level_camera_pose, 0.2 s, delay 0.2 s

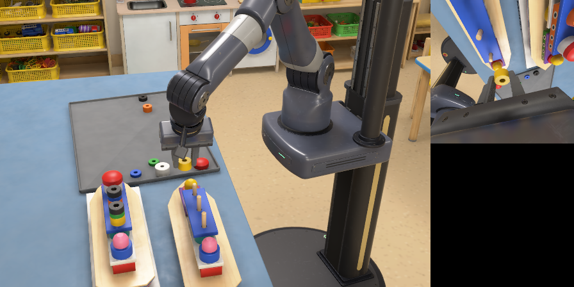R -70 661 1035, -8 94 34, -98 -1 -20, 30. Base. Camera 865, 0 51 86, 100 0 0
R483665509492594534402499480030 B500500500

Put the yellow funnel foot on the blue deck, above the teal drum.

R492664482492594533402499480020
